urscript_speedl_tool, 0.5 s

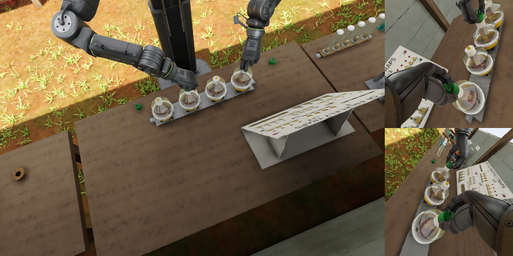R -74 684 456, -1 100 0, 100 1 1, 19, tips 14 21 105, 20 52 105, 4 52 105, -9 36 47, -18 35 43. L 155 685 546, 1 100 2, 25 -2 97, 19, tips 12 -21 104, 20 -53 105, 5 -53 105, -8 -36 47, -18 -35 43. Base. Camera 841, -8 92 38, 100 8 0

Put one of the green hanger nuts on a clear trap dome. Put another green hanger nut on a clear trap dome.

speedl(in_tool([-0.002, -0.003, 0.000, 0.00, -0.01, 0.95]), a=5) # right
rq_move(242) # right
set_thumb([0.000, 0.000, 0.000]) # right
set_index([0.000, 0.000, 0.000]) # right
set_middle([0.000, 0.000, 0.000]) # right
set_ring([0.000, 0.000, 0.000]) # right
set_little([0.000, 0.000, 0.000]) # right
speedl(in_tool([-0.002, -0.003, -0.002, 0.00, -0.03, 1.48]), a=5) # left
rq_move(239) # left
set_thumb([0.000, 0.000, 0.000]) # left
set_index([0.000, 0.000, 0.000]) # left
set_middle([0.000, 0.000, 0.000]) # left
set_ring([0.000, 0.000, 0.000]) # left
set_little([0.000, 0.000, 0.000]) # left
set_base([0.000, 0.000, 0.000])
